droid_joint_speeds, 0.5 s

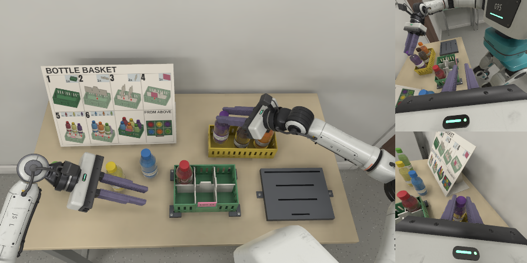R joints 93 40 -89 89 -89 38 2, 652 -50 991, 55 62 -57, 75 -66 0, 29. L joints 85 71 -70 93 -33 90 -71, 400 222 1045, -18 -84 -51, -98 21 0, 22. Torso joints 278. Base. Camera 112 141 1812, 51 -10 -85, -15 -99 3

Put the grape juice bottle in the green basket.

[0.38, 0.25, -0.05, 0.66, -0.41, 0.24, 0.92, 1.00, 0.00, 0.00, 0.00, 0.00, 0.00, 0.00, 0.00, 0.83, -0.002, 0.000, 0.000, 0.000]
